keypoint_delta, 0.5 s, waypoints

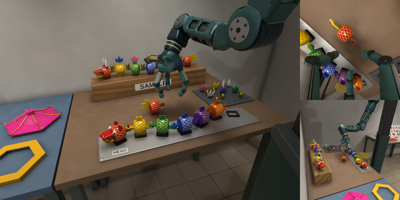R 65 298 618, 1 100 -1, 82 0 57, 65, tips 0 -41 152, 35 20 153, -35 20 152. Base. Camera 1187, -2 47 88, 100 5 0

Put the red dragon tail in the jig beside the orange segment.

R434509515514499489478500515t500499500i500500500m500500500 B500500500
